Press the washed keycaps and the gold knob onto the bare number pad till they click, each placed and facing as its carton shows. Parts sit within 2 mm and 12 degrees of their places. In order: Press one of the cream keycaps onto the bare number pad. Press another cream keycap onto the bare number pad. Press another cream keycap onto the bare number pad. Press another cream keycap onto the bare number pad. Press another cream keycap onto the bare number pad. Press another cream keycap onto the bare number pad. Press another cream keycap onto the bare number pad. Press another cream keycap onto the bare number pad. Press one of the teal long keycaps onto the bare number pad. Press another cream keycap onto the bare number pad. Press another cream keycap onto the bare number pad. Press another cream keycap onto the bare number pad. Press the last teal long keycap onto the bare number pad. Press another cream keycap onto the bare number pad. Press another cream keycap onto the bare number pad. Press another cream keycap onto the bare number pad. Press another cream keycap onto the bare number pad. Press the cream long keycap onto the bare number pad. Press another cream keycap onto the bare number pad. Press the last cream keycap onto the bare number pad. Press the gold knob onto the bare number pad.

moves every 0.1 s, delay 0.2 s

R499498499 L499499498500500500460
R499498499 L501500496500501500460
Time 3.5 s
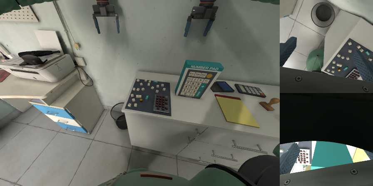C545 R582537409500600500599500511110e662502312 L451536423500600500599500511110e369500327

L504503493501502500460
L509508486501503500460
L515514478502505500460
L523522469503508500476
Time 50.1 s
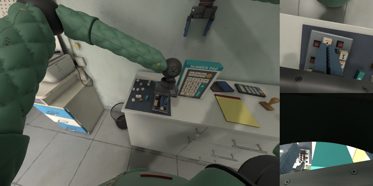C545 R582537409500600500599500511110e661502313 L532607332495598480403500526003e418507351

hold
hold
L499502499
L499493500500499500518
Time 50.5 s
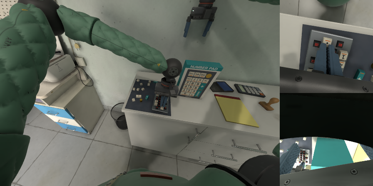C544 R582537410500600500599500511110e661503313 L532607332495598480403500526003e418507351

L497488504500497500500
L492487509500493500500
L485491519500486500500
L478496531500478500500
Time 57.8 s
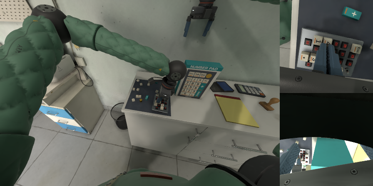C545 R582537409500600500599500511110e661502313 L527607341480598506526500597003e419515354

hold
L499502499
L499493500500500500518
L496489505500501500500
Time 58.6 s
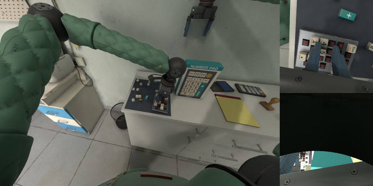C545 R581537409500600500599500511110e660502312 L526604343480598505527501596021e417513352

L470500557500515500500
L468499561500516500500e468511495
L468499561500516500500e472510495
L468498560501516500500e477512496
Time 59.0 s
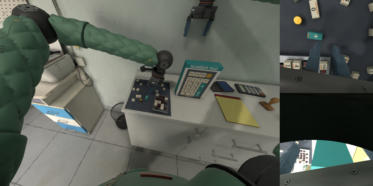C545 R581537409500600500599500511110e661502312 L516603363481598509544500590021e405515350

L468499560501516500500e479514497
L471501554501514500500e484514498
L474504549500512500500e490515500
L481509534500509500500e496515502
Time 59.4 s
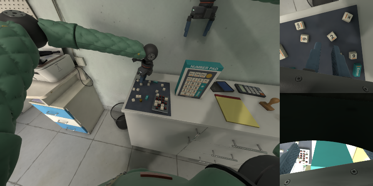C545 R582537409500600500599500511110e661502312 L503603387483598513563501578021e393518347

L489511520501506500500
L495508509
hold
hold
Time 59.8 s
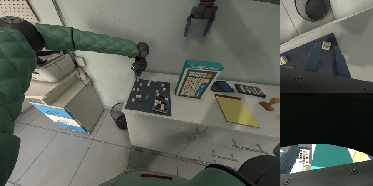C545 R582537409500600500599500511110e661502312 L495607403485598515573501569021e389522346

hold
L499506498
L499512498
L499512499
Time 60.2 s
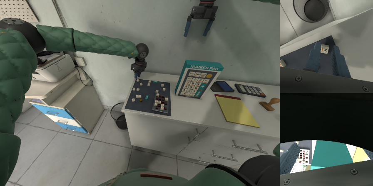C545 R582537409500600500599500511110e661502312 L494608404485598515573500568021e389523347

L500507499
hold
L499500499500500500490
L499499499
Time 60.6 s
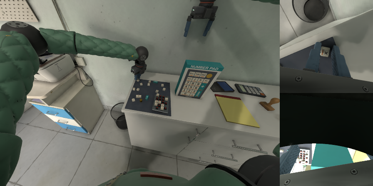C545 R582537409500600500599500511110e661502312 L494612404485598515573500568021e389525347

hold
L500499499500500499495
L499498499
L499493499500500500495
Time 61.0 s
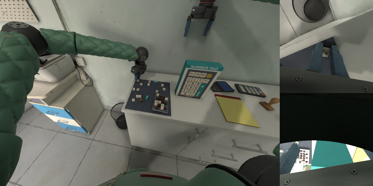C545 R582537409500600500599500511110e661502312 L494613404485598515573500568015e389525347

L500486498
L504477493500498500500
L508473487500496500500
L516478475500493500500
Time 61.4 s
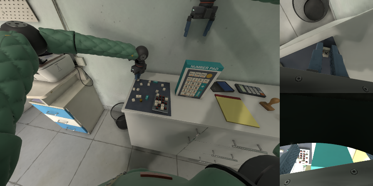C545 R582537409500600500599500511110e661502312 L494610403486598515573500568015e389524347

L525487464500490500500e519491505
L532495454500487500500e527493508
L536497449500486500500e531494509
L539499444500485500500
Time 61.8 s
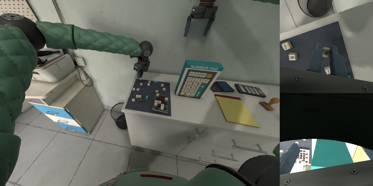C545 R582537409500600500599500511110e661502312 L501602394484598514566500575015e393519347

L538499445500484500500
L538499444499484500500
L537499446499485500500
L534499450500486499500e539499507
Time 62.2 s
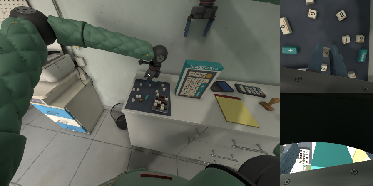C545 R582537409500600500599500511110e661502312 L516602373481598511549500587015e405515350

L530499456500488499500e536498505
L521500469500491500500
L513501480500494500500
L505500491
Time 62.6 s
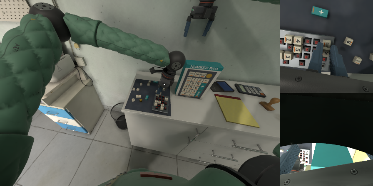C545 R582537409500600500599500511110e660502312 L530602353480598507531500595015e420513353

hold
hold
hold
L499505499
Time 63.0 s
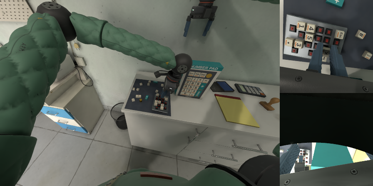C545 R581537409500600500599500511110e660502312 L534603348480598506526500597015e424513353

L499511500
L499511500
L499505500
L499501499
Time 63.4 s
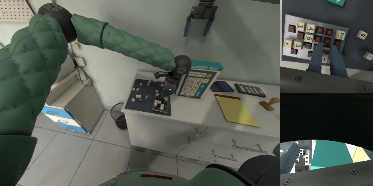C545 R581537409500600500599500511110e660502312 L534605348480598506526500597015e425515354

L499500499500500500510
L500499499500500500505
hold
hold
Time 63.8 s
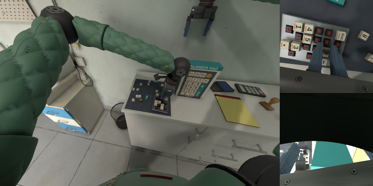C545 R581537409500600500599500511110e660502312 L534607348480598506526500597021e425516354

hold
L499494498
L499491498500500500487
L499492499
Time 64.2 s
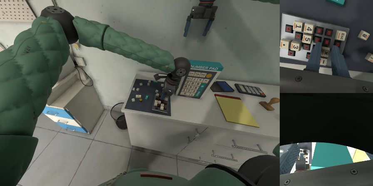C545 R581537409500600500599500511110e660502312 L534607348480598505526500597020e425516354

hold
L500503499
L500509499
L499512499
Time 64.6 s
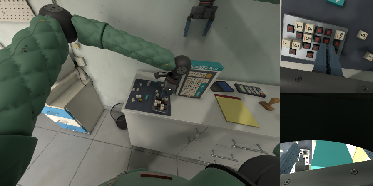C545 R581537409500600500599500511110e660502312 L534605348480598505526500597003e425515354

L499512499
L499513499
hold
hold
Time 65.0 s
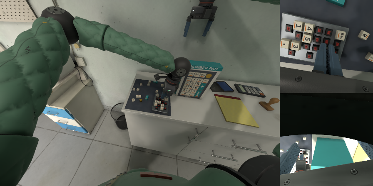C545 R581537409500600500599500511110e661502313 L534607349480598506526500597003e425516355

hold
L499502499
L499493500500500499518
L498489505500501499500
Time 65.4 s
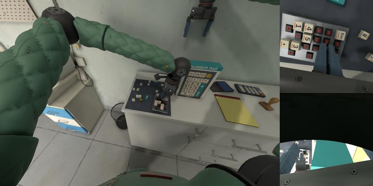C545 R582538410500600500599500511110e661503313 L535607349479598506526500597003e426516355

L497487512
L495491525500503500500
L494495537500504500500e496505501
L493499549500505500500e496508502
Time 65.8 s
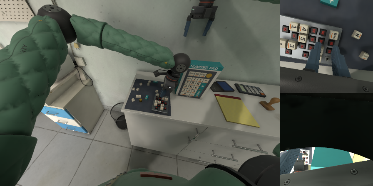C545 R581537409500600500599500511110e660502312 L534603352480598505527500596021e423515354

L493499557501506500500
L492499558501506500500
L492499557501506500500
L493502553500506500500
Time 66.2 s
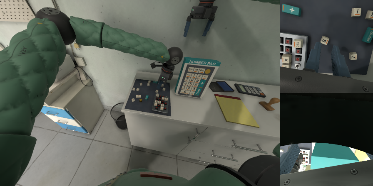C545 R581537409500600500599500511110e660502312 L531603375480598507536500593021e420517354

L494505545500506500500
L495509532
L497510519501502500500
L499506508
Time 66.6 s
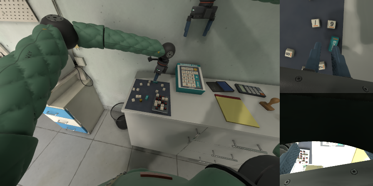C545 R581537409500600500599500511110e661502312 L528606395481598508542501591021e420522355

L499501502
hold
hold
L500506499
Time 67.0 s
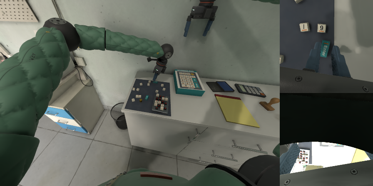C545 R581537409500600500599500511110e661502312 L528608397481598509543501590021e421524355

L500513499e506511503
L499513499e506511503
L499506499e505507502
L499502499
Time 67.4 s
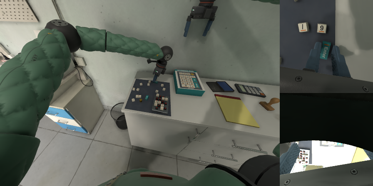C545 R581537409500600500599500511110e661502312 L528611397481598509543501590021e421525356

L499500499501500499490
L499499499
L499499499500500500500
hold
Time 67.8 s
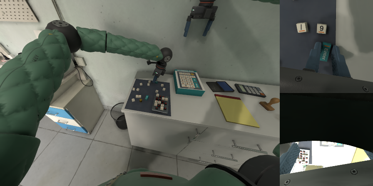C545 R581537409500600500599500511110e661502312 L528613397481598509543500590021e421525356

L500497499500500500495
L500492499500500500495
L499485498500500500504
L499477492500496500500
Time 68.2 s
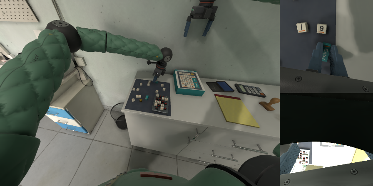C545 R581537409500600500599500511110e661502312 L528612397481598509543500590015e421525356

L500473484500489500500
L502478469500478500500
L503487455500468500500
L504495442500459500500e505494499
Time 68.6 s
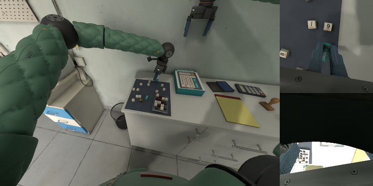C545 R581537409500600500599500511110e661502312 L529603391480598506528500596015e420520354

L506498434500454500500e505493499
L507499431500452500500e505494499
L507499430499450500500e502495499
L507499429499449500500e501493498
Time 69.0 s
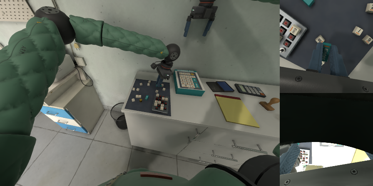C545 R581537409500600500599500511110e661502312 L531602370480598496476499597015e420516353

L508498432499450500500e501489497
L508499437500454500500
L507500447500461499500
L505501461499472499500
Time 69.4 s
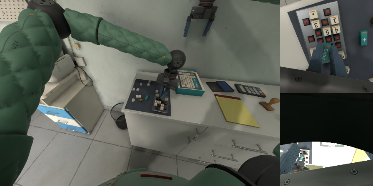C545 R581537409500600500599500511110e661502312 L534602342487598484419499559015e421510352

L503501475499482499500
L502500488499491500500
hold
L500499499500500500500
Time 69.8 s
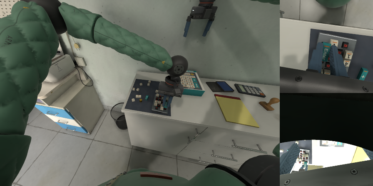C545 R581538409500600500599500511110e660502312 L536603328494598480403500526015e421506350

hold
L499499499
L499504498
L499509497
L499509498
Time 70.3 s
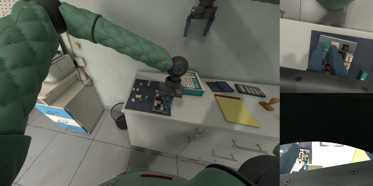C545 R581538409500600500599500511110e660502312 L536603328494598480403500526015e421506350

L499505499
hold
L499500499501500500510
L499499499501500500505
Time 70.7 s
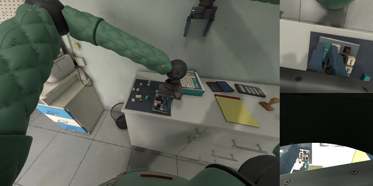C545 R581538409500600500599500511110e660502312 L536607328494598480403500526015e422508351

hold
hold
hold
hold
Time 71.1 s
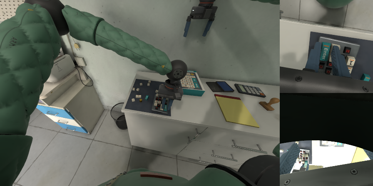C545 R581537409500600500599500511110e660502312 L536607328494598480404500526020e422507351

hold
L500495499
L500493499500500500487
L499493499
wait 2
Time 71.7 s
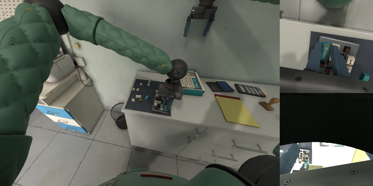C545 R581538409500600500599500511110e660502312 L536606328494598480403500526020e422507351

L500500499
L500504499
L499509499
L499511499
